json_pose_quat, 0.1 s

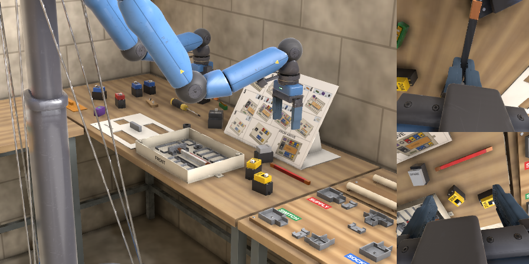R 558 -310 192, 0 0 -100, 0 -100 0, 94. L 579 337 103, 0 0 -100, -93 -37 0, 9. Base. Camera -504 -1868 850, 41 84 -35, 90 -44 0
{"right": {"position": [0.558, -0.310, 0.192], "rotation": [0.001, -1.000, 0.000, 0.000], "gripper": 0.094}, "left": {"position": [0.579, 0.337, 0.103], "rotation": [0.001, -0.827, 0.562, 0.001], "gripper": 0.009}, "base": [0.000, 0.000, 0.000]}

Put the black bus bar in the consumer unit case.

{"right": {"position": [0.559, -0.308, 0.192], "rotation": [0.000, -1.000, 0.000, 0.000]}, "left": {"position": [0.580, 0.338, 0.103], "rotation": [0.001, -0.827, 0.562, 0.000], "gripper": 0.000}}
